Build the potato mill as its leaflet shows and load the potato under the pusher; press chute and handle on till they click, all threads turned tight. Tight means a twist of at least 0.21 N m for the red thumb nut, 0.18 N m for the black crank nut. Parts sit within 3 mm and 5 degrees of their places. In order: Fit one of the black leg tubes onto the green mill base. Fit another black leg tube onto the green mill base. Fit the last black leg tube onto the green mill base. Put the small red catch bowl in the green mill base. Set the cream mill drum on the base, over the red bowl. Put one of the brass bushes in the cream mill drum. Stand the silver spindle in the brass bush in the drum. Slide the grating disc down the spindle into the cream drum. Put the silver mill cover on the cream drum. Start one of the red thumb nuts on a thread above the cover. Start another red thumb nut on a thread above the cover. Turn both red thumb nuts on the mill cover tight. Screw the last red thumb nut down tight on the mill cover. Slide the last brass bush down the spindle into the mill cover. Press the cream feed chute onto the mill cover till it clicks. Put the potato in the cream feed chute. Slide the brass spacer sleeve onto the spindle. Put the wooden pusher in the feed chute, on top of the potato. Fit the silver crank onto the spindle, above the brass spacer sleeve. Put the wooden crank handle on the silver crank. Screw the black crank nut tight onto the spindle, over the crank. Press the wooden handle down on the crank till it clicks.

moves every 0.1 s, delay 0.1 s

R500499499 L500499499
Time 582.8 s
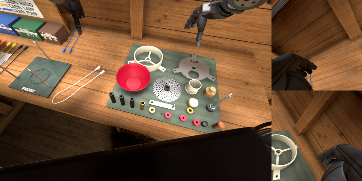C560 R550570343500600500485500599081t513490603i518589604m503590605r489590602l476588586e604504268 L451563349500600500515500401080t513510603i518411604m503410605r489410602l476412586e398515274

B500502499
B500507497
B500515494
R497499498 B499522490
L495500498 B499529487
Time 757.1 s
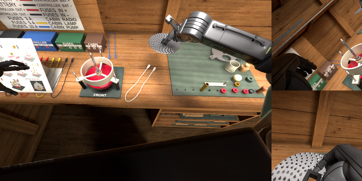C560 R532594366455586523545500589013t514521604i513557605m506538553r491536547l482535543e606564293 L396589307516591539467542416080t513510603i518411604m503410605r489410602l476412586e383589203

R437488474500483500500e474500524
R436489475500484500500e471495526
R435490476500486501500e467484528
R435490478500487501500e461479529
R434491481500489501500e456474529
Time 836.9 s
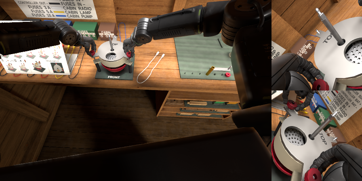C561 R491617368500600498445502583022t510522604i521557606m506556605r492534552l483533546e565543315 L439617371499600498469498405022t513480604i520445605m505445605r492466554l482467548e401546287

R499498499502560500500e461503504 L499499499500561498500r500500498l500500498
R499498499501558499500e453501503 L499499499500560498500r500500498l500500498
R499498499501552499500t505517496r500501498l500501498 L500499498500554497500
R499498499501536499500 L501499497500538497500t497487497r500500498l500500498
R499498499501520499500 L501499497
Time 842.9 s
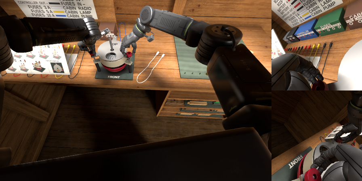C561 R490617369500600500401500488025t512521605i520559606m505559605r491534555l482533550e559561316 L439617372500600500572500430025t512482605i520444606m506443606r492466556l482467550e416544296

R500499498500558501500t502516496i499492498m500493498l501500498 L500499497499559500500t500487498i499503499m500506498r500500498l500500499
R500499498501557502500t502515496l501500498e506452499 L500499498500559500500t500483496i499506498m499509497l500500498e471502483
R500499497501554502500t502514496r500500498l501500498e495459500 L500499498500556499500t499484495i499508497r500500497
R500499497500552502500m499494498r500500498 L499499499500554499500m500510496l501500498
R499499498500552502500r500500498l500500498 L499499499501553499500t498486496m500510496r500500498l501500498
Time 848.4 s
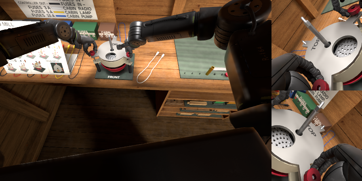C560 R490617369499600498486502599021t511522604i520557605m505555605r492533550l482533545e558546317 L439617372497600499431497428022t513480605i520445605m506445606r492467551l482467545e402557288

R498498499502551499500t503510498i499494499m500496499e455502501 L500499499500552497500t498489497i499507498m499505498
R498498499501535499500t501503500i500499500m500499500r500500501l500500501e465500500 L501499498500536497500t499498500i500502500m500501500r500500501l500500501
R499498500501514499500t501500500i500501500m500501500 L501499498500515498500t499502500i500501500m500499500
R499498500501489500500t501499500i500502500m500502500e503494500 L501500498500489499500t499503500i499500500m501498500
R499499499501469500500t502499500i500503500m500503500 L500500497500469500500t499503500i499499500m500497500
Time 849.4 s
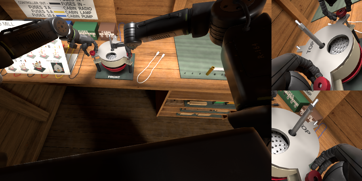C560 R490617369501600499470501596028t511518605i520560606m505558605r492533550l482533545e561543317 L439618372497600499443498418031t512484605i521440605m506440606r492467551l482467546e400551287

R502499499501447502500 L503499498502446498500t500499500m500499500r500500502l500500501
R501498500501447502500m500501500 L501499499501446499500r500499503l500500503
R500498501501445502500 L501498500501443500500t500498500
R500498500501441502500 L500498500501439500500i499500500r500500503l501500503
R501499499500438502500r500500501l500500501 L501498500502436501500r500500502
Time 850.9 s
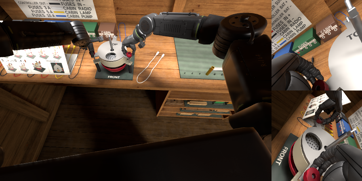C560 R490617369502600500410502543020t511523604i521557605m505554604r491534553l482533548e567552316 L439617372499600499524500403026t513482605i520445606m505443605r492466555l482467550e406543291

R499498497501553502500r500500498l500500498 L500499499501555499500t500485496i499509497m500508497l501500498
R499498498501553501500 L500499499501554499500l501500498
R498498498502556501500t506515496r500500498l500500498 L499499500501557499500t501486496i499510497m500508497r500500498l501499498
R498498499501559500500 L499499499501560499500t501485496m500507498r500500498
R498498499501559500500e455498504 L499499499500561498500r500500498l500500498
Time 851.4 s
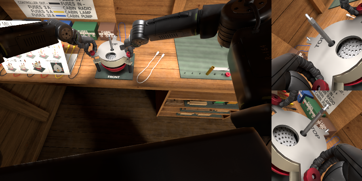C561 R491617369500600498466501594020t510523604i521557605m505554605r492534550l482533546e563544316 L439617372498600499447498415022t513480604i520445605m505445604r492466552l483467547e399551287

R498498499501557500500i498491498r500501498l500501498 L499499499500559497500
R498498500502546499500 L500499498500547497500r500500498l500500498
R498498500502528499500 L501499497500529497500
hold
Rt508517495m500495499r500501499l500501500 Lt498486496i497512497r500499498l500499499
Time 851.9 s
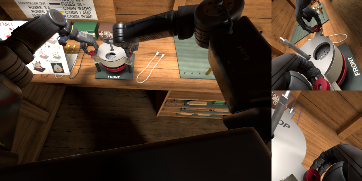C560 R490617369500600499537501593020t510522604i521556605m505554604r492534548l482534543e547546318 L439617372499600500403500474021t515479604i521444606m505446605r492466549l482467545e416562296

Lt497491498i498509498m500504499l500499499
hold
Rt506513497i499494499m500496499r500501500 L500499498t499493498i499507498m500503499
R498498500500501500500t502504499i499498499m500499499r499500500 L500499498500501500500t500497499i500502499m500501499
R498499500500500500500t500499500i500501500m500501500r500499500 L500500498500499500500t501500500i500499500m500500499r500500501
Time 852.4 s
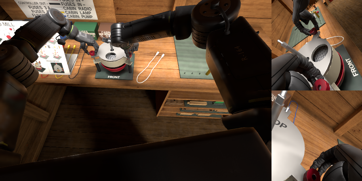C560 R490617369500600500539500592020t510522604i521556606m505554605r492535547l481535543e546546318 L439617372500600500403500476022t513480604i521444606m505445605r492465548l482466544e416562296

R498499500501487500500t500499500m500501500r500499500 L499500499500486500500t501501500i500498500m500499500
R499499500501471501500t500498500i500502500m500502500e521494500 L499499498500470501500t500501500i499498500m500498500
R499498499501458501500t501498500i500503500m500502500 L500499497501457500500t500502500i500497500m500497500e452487475
R500498498500449501500t501498500i500504500m500504500 L501498496501447500500t500501500
R501499498500445500500t501498500 L502498496501442499500t500499500i500499500
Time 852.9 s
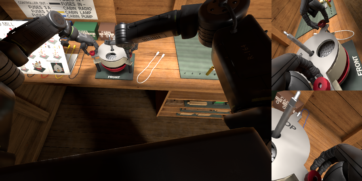C561 R490617369500600500508500600028t510518605i520559606m505557605r492535547l481535543e555544317 L439617372498600499416498445028t514482604i521440606m505443605r492465548l482466544e403559289

R502499499500445501500t500499500 L503498497502442498500t500499500
R502499499500446501500t501500500r500500502l500500501 L503499497502445498500
R502499500501447501500t501501500i500499500r500499505l501498504 L503499498502446498500t499500500i499499499m500499500r500501502l500501503e507476504
R501498500501448502500t502501500r500499504l500499503 L502499498501445499500r500502503
R500498501501447502500 L501498500502443500500l500501503
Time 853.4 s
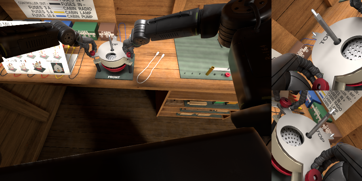C560 R490618368502600499435502576030t511517605i520561606m505560606r492534550l482534545e566545316 L439618371499600499482498402028t514481604i520439605m505441605r492466550l482466545e401546288

R500498501501443502500t501501500r500500502l500500501 L500498500502439500500r500500502
R501499500500439502500l500500502 L500498500502436501500l500500501e539500523
R501499499500437502500r500500502 L500499500501433501500i500501500r500499503l500500501e549500525
R500499498500443503500t501505500i499494500m501495500r500500503l501499503 L501498499500440501500i500503500m500503500r499499504l500500503
R499499497500461503500i499498500 L501498498500459501500i500504500m500504500
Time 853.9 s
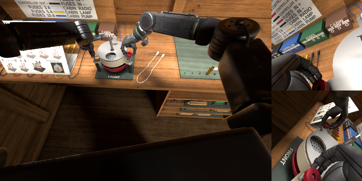C560 R490617369502600500401502512029t512518605i520560606m505560606r492534553l481534548e563558316 L439617372501600500557500418030t513482604i520439605m505440605r492467553l482467547e411545294

R499499497500487502500t500505500m500494500 L501499497500486501500t500499500i500504500
R500499497500518500500t500502499i500496499m500499499 L501499497500519501500i500504500m500504500
R501499497500542499500t501507498i500493498m500497498r500500499l500500499e535486497 L501499497500544501500i500504500m500499500e470494486
R501499497500555500500t502512497i499492498m500495498r500500497l500500498 L501499497499558500500i500504500
R500499497501559501500t503515496i499491498m499493497 L501499497499562500500i500504500
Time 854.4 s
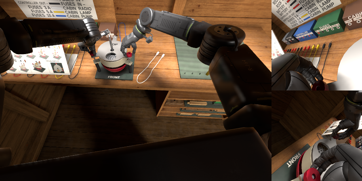C561 R490617369501600500400501501024t512521604i520558606m505557605r492534555l482533550e561561316 L439617372499600500567501426025t513482604i520444605m505444605r491466556l482467550e414545295

R500499497501558502500t503515496i499491498l501500498 L500499498500561499500t500495500i500501500m500503500r500500499e469501482
R500498497500555502500i499491498r500500498l501501498e498465500 L500499498500558499500t500490498i499504499m500506499r500500498l501500498
R500498497500552502500m500494498r500500498 L499499498501556499500t501485496i499508497m500508497
R499498498501551501500r500500498l500500498 L499499499501555499500m500508497r500500497
R499498498501553501500r500500498l500500498 L500498500501555499500t501486496i499510497m500509497l501500498
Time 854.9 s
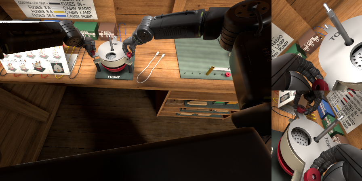C561 R491617369501600499432501573022t511522604i520557605m505555605r492534552l483533547e567546316 L440617371499600498487498401023t513479604i520444606m505443605r491466554l482467549e402544288

R499498498502557500500 L500498500501559499500r500500498
R499498499501559500500t504515496r500500498l500500498e461503505 L499498499501562498500r500500498l500500498
R499498499501558500500e453499504 L499498499501561497500t499485496m500507498r500500498l500500498
R498498499501554500500t503513497i499493499m500495499l500500499 L500499499500557497500t498487497i499508498m500505498
R498498499502540499500t501506499i499497500m500498500 L501499498500542497500t499495499i499504499m500502499r500499500l501500500
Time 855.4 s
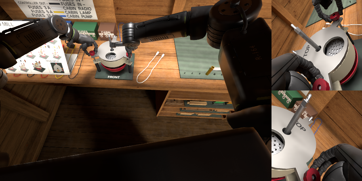C560 R490617369499600499505502600022t511521604i520557605m505555605r492533549l482533544e555545317 L439617372497600499418497443022t515479604i520444605m505445605r491466551l482467546e404559290

R499499500501523499500t500501500i500501500m500501500r500500501l500500501 L502499497500524498500t500501500i500501500m500499500r500500501l500500501
R499499500501498499500t501500500i500502500m500501500 L501499498500499499500t499502500i499500500m500499500
R499499499501477500500t502499500i500503500m500502500 L500499497500476500500t499503500i500499500m500498500l500500501
R499499499501461500500t503499500i500503500m500503500e528493499 L500499497500460500500m500498500
R500499499500451500500 L501499496501448500500t500501500
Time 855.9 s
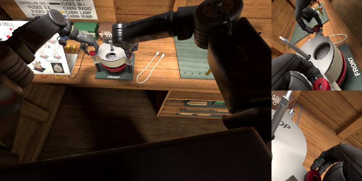C561 R490617369500600500529500596026t509519605i520558606m505557605r492533549l482533545e549546317 L439618372499600499406499466025t515481604i520442606m505444605r492466552l482467546e412562294

R501499499500445500500 L502498497501442499500t500499500i500500499e468469481
R502499498500444500500 L503498497502441498500t500499500
R502499499500445501500m500501500r500500502l500500501 L502499497502443498500i499501499e497464499
R502498499500446501500l500500503 L502499497502444498500e505475503
R501498500501447502500t501500500r500501504 L502498498502445499500t499500500i500499500m500498500r500500502l500500501
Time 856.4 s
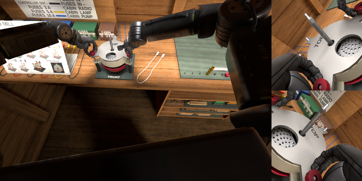C560 R490617368501600499456502590029t511518605i520560606m505559605r492533550l482533545e563544316 L439617372498600499458498409027t515481604i521441605m505442605r492466552l482467547e399550287

R500497501501446502500 L501498500502443500500
R500498501501443502500r500501503l500500501 L501498500502439500500
R501499500500439502500r500500502l500500501 L501498500501436500500l501500501e538500523
R501499499500437503500l500499502 L501499500501434501500r500500501e549500526
R500499498500442503500t500504500i500495500m500496500 L500498499500439501500t499497500i499503500m500504500r500500502l500500502e551502525
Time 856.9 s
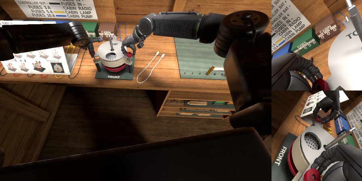C560 R490617369503600500405503532029t512518605i520560606m505560605r492534554l482533548e566555316 L439617371501600499539499408028t514481604i520440605m505440605r492466554l482467548e407546292

R499499497500459503500t500505500i500493500m500495500 L501498498500457501500t499500500i499504500m500505500
R499499497500483502500t500505500i500498499m500495500 L501499497500482501500
R500499497500515500500t500505500m501500500 L500499497500516501500i500504500m500505500e492497497
R501499497500540499500t501504499i499494499m500499499 L501499498500542501500i500504500m499500500
R501499497501555500500t501510497i499491499m500496498r500500498l501501499 L501499497500557500500m500499500e462494481
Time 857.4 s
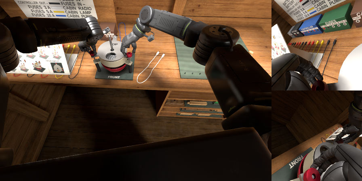C561 R490617369500600500400500492023t512522605i521559605m505557606r492534555l482532550e561560316 L439617371500600500573500432025t513483604i520445605m505445606r492466555l482467550e415545295

R500499497501559501500t503514496i498488498m499492497l501501498 L501499497499562500500t500499500i500500501m500501499
R500499497501558502500t503514496r500500497 L500499497500561500500t500493499i500502499m500505498r500500499
R500498497500555502500l500500498e499466500 L500499498500559499500t501487498i499506498m500508498r500500497l501500498
R500498497500552502500t504515496m500495498r499500498l500500498 L501499498500556499500t501485496i499509497m500509497
R499498498501551502500r499500498 L501498499501555499500t501487497
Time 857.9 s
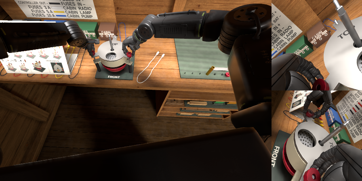C561 R491617369501600499426501567020t511522604i520557606m505554605r492534552l482533547e567547316 L439617371499600498497498400022t513479604i520444606m505445605r492466554l482467549e402545288

R499498498501552501500r500500498l500500498 L501498499501555499500r500500498l500500498
R499498498501556500500 L500498499501559499500r500500498
R499498499501559500500r500501498l500501498e461501505 L500498499501561498500r500500498l500500498
R499498499501558499500e454500504 L500499499501561498500
R499498499501554499500 L500499499501558498500r500500498l500499498
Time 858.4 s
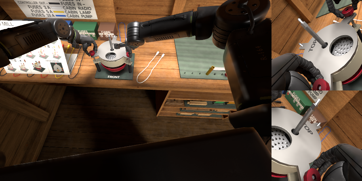C561 R490617369499600499496501600020t510522604i520556606m505554604r492534549l482534544e556545317 L439617372498600499425497434022t514479604i520444605m505446605r492466551l482467546e403559289

R499498499501541499500t506515496i499492498r500501498l500501499 L501499498501544498500
R499498499501524499500
L501498497500511499500t497487496r500499498l500499498
Lt497488497
Lt497492498i499507498m500505498
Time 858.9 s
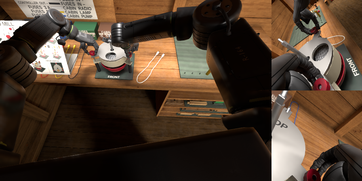C561 R490617368499600500539500592021t510521604i520555606m505554604r492535547l482535543e547547317 L439617372500600500403500476021t515479604i520444606m505446605r492466549l482466544e416562295

Lr500499499
hold
Rt507516496m500496499r500501500 Lt498491498i499506499
Rt507515496i499493498m500497499 Lt498492498i499505499m500504499r499499500
R499498500500500500500t503507498i499497499m500498499e495498500 Lt499496499i499502499m500502499r500499500
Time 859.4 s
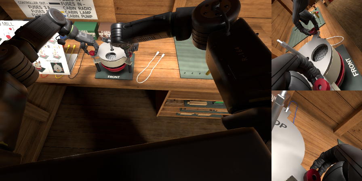C560 R490617368500600500539500592021t510521604i520556606m505554605r492536547l482535543e547547318 L439617372500600500403500477022t514480604i521444605m506446605r492465547l482465543e417562296

R499499500500501500500t499500500i500501500m500500499r500499500e494494499 L500499498500501500500t500501500i500500499m500500499r500501500
R499499500500492500500t500499500m500501500e500494500 L499499498500490501500i500499500m500499500r500501500
R499499499500477500500t500499500i500502500m500502500 L499499498500474501500t500502500i500499500m500499500
R499499499500465500500t501499500i500503500m500503500 L499499497500459501500t500502500i500498500m500498500
R500499498500456500500t501498500i500504500m500504500e532496499 L501499496501449500500m500498500e455482475
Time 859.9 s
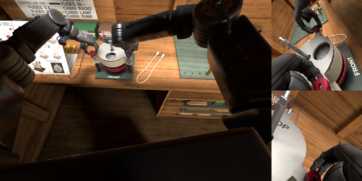C561 R490617369500600500531500595025t509519605i520557606m505555605r492535547l482535543e548545317 L439617372499600500406499467025t514481604i521442606m506444605r492465547l482465543e412562294

R501499498500451500500t501498500 L502499497501443499500t500501500i500499500m500498500e467471480
R502499499500449500500 L503499497502442498500
R502499499500450501500t501500500i500501500r500500501l500500501 L503499496502443498500t500499500
R502499499500451501500t501501500r500498503l500499503e522501497 L503499496502445498500m500498500r500500503l500501503e502478501
R502499499500451501500t502501500r500499505 L502498498502444498500t499499500i499500500r500501503e508494506
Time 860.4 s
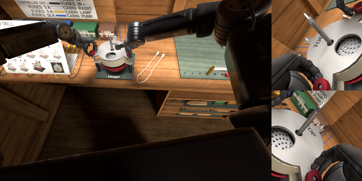C560 R490617369501600499465501594031t510517605i520561606m505559605r492535548l482535543e562543316 L439617372498600499457498410029t514483604i521440606m506442605r492465547l482465543e400550287

R501498500501450501500i500499500l501498504 L501498500502442499500r500501506l500502505
R500498501501449502500t501501500m501501501r500500502 L500498501502440500500
R500498501501447502500r500500502l501499502 L501499500501438501500l501501503e536500522
R501499500500444502500l500500501 L501499499501435501500r500500502
R501499499500441502500r500500502l500500502 L501499499500432501500l501500501e558498528
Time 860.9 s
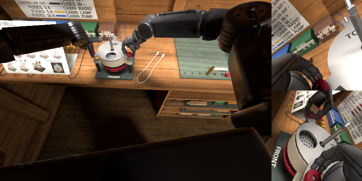C560 R490617369502600500408502540030t512518605i520560606m505560606r492534553l482533548e567554316 L439617372501600499546499411029t512482604i520440606m506440605r492466554l482467548e409548293

R500499498500447502500t500505500i500493500m500494500r500500502 L501499498500440501500i500506500m500505500r500500502l500500501e560494525
R499499497500464502500i500498500 L501498498500459502500l500500501
R499500497500490501500t500505500i500498499m500494499 L501497497500489501500i500506500m500505500
R500499497500521500500t500503499i499494499m500498499 L501497497500523501500i500506500m500501500
R501499497500543500500t501509498i499491498m500496498r500500499l500500499e530481497 L501498497500549500500t501496500i500502499m499503499e465488485
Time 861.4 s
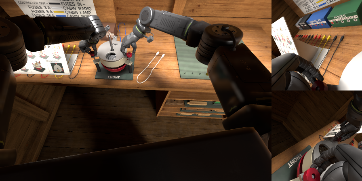C561 R490617369500600500401500490025t512520605i520559606m506556606r492534555l482533550e560561316 L439618371500600500587500451026t512483604i520445606m506443606r492466556l482467550e421545297

R501499497500555500500t502515496i499489498m499494498r500500497l500500498 L501499497500562500500t501490498i499505498m499505498r500500498l500500499
R501499497500557501500t503516495m499493497l501500498 L501499497500566500500t501485496i499506497m499507497l501500498
R500499497500555502500l501500498 L500499497500564500500t499485496i499507497r500500497
R500498497501553502500t505515496i498490497m500495498r500500498l501500498e492466500 L500499497500562499500i499509498m500508498l501500498
R499498497501550501500r500500498 L499499498500559499500t498487497m500508497r500500498l500500498
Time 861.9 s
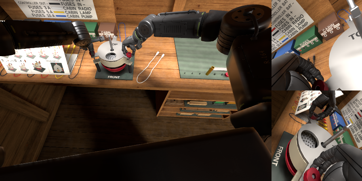C561 R490618369501600499416501555021t510522604i521557606m505554604r492534553l483533548e567548316 L439618372499600499528500404021t514479604i520446605m505445605r492466554l483467548e407542291

R499498498501549501500i498489497r500500498l500500498 L499499498500557499500r500500498l500500498
R499498498501549501500 L499498499501556499500r500500498l500500498
R499498498501551501500t506514496r500500498l500500498 L498499500501557499500
R498498499501552500500e465502504 L498499500501559499500t498487496r500500498l500499498
R498498499501551499500 L498499499501560498500
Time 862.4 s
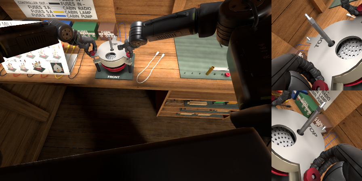C561 R491617369499600499473501596021t510522604i521557606m505554604r492534550l483533545e561543316 L440617371498600498448497415021t514480604i520447606m505445605r492467551l482467545e400551287

R498498499501550499500t507515496m500496499r499501499l500501499e456502502 L498499500500559497500
R498498500501542499500t504509498i498494498m500498499r500500499 L498499499500549497500t497492499i499505499m500504499
R498498500501528500500t500501500i500499500m500500499r500500501l500500501 L499499499500532497500t499500500i500501500m500501500r500500501l500501501
R498498500501508500500t500499500i500501500m500501500r500500501l500499501 L500499499501509498500t498502500i499500500m500499500
R498499500501487500500i501502500m500502500e506496500 L500500499500484500500t498502500i499500500m500499500
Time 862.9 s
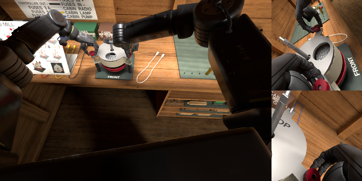C560 R490618369499600499536501593022t510521604i521557606m505554604r492534548l482534544e546545318 L439617372499600500404499472022t517480605i521445606m505445605r492467549l482467544e415562296

R499499499501470500500t501499500i500503500m500503500 L499500497500465500500t498502500i499500499m500498500
R499499499501459500500t501499500i500503500m500503500 L499499497500452500500t499502500i500499499m500497500e455484476
R500499499501452500500 L500499497501445499500
R501499499500449500500e533497497 L502499497502442499500t500501500i499501499
R502499499500449501500t500500499i500501500 L503499496502442498500t500499500
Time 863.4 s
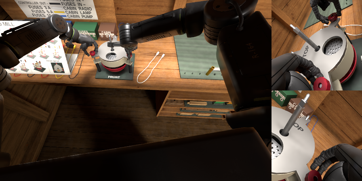C560 R490618369500600500491500600029t510518604i521560606m505558604r492534549l482533545e558542317 L439618372497600499432497427029t515483604i521441606m505442605r492467550l482467545e401554288

R502498499500451501500 L503499496502444498500e502470501
R502498499501451501500t501501500m500501500r500500502l500500501 L502499497501444498500e507488504
R501498499501451501500 L501498499502443499500
R500498500501449502500 L501497501502440500500
R499498501501446502500r500500501l501500501e509552499 L500498501502437500500
